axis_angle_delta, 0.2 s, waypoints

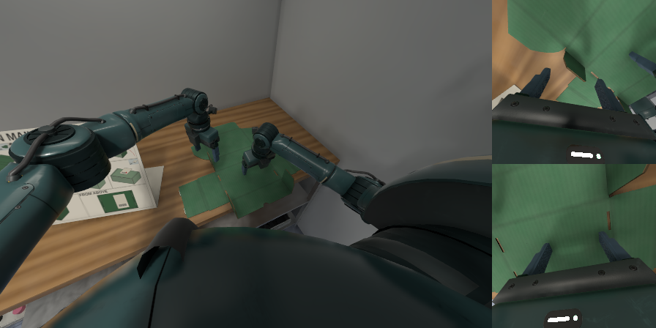R 487 -207 17, 23 3 -97, 11 -99 0, 90. L 560 -36 91, 1 1 -100, -82 -57 -1, 86. Base. Head -20 50. Camera 99 -25 546, 61 -22 -77, -34 -94 0

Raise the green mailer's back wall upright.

right position: -0.1 0.0 -1.6; rotation: 0.32 0.88 0.36 0.7; gripper: 9.0
left position: 0.4 -0.5 -0.2; rotation: 0.00 0.00 -1.00 8.5
head: 0.1 0.0
